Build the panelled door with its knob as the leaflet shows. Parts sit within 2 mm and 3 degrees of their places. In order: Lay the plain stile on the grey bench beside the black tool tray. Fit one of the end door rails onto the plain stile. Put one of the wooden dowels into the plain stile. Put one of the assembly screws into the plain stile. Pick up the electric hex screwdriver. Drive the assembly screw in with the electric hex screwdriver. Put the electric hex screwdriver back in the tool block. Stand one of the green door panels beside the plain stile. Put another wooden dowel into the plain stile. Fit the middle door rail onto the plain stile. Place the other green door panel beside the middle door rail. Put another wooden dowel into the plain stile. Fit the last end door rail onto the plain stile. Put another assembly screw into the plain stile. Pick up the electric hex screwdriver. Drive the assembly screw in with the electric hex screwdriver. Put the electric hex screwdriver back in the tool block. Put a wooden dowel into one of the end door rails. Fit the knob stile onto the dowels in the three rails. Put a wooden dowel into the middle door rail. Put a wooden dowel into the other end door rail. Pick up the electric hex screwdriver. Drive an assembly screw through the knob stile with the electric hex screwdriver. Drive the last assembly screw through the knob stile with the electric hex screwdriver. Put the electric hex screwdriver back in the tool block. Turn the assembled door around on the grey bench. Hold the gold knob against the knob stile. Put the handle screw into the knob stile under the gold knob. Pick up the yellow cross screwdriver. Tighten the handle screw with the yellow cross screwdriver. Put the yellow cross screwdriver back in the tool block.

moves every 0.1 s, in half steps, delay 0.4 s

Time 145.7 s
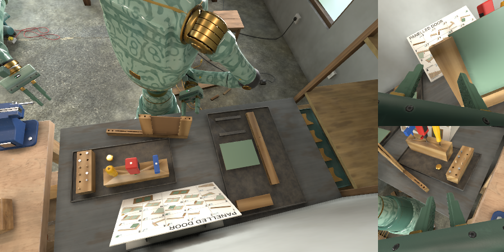C564 R387674351556571457436503423022e352617445 L527697359496502400423563504062e587660387

R500554500e501572503 L500552500e496538516
R500546500e501560503 L499544502e500536513
R500540500e499556502 L501540503e500534511
R500538500e499558504 L500540500e500532511
R500532500e499556504 L501534498e502530513
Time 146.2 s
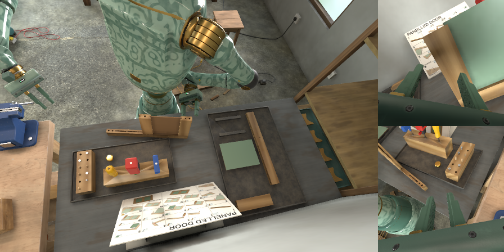C564 R387681351556571457436503423022e352628445 L527704359496502400423563504062e587665390

R500518500e499546504 L500520500e505520515
Re501524504 Le505506510
hold
hold
hold
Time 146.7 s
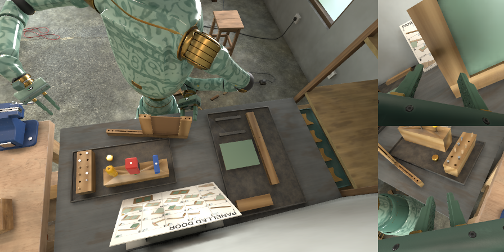C564 R387692351556571457437503423022e352644446 L527715359496502400423564504062e587674393

R501502496 L501500498501502498500
R507504479500504500500 L506498496501510490500
R517508457497506501500 L513494492500522481500
R531512430497508501500 L520492486501536468500
R541516410497510503500 L526490482500546460500
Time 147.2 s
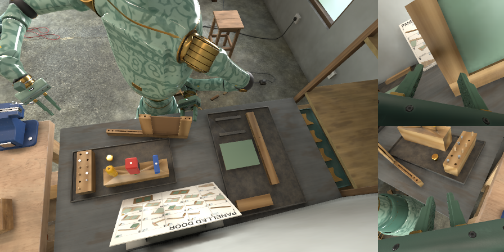C564 R387693351556571457437503423022e352647447 L527716359496502400423564504062e587675395

R547518398 L528488480497550454500
R550520395499504502500 L528488480493550455500
R550524395 L528490482489548454500
R550528397 L528490480485548454540
R549534399499498502500 L528490480481548457540
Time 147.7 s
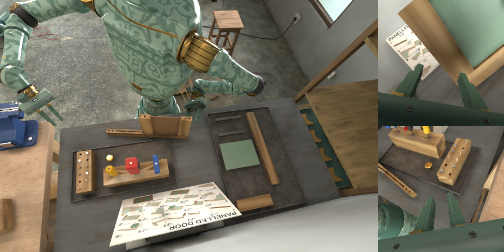C564 R393696338553571453432501426022e354651435 L531714357473506404442578522062e596666382

R548544402 L531490479477548458540
R540552412 L531490479472548460515
R531554426498502499500 L531492479469546461500
R521546448 L531492479466546464500
R511534468 L533492478463544466500
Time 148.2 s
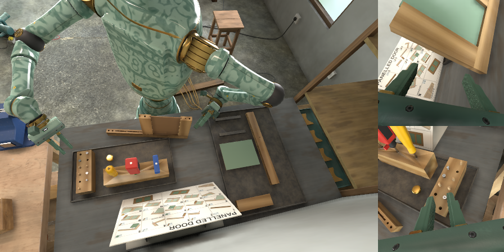C564 R406703311552571453432501427022e366657407 L539712352437516424491596527096e601647357

R504518484497502501500 L533492478459544466500
L533494478456542467500
L536494477455542471500
L536496477454542473500
L537496475452540474500
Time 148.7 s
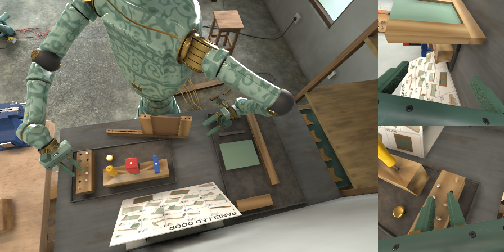C564 R413715293552571453432501426022e384660390 L547710346417524450531595494110e596632340

L539498476449538477500
L540498476448538479500
L540500476448536479500
L540500476445536480500
L542502479445534480500
